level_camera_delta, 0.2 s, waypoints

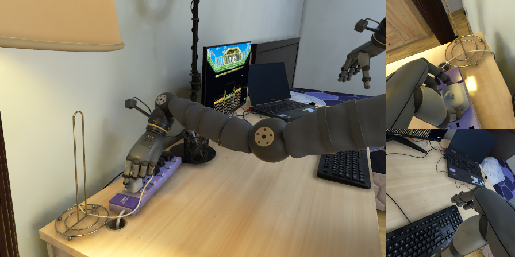R 522 160 911, 0 100 0, -16 0 99, 96, tips 15 -12 123, 21 106 124, 4 106 125, -13 107 122, -28 104 102. L -153 394 671, -24 97 6, 27 0 96, 22, tips 15 -21 124, 17 -73 126, 6 -45 64, -10 -43 57, -21 -42 51. Camera 452, 1 34 94, 100 -2 0

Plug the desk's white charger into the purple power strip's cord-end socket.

R503501499500500500500 L500528500499500499486t504460484i504540483m501499499r500499499l500500500
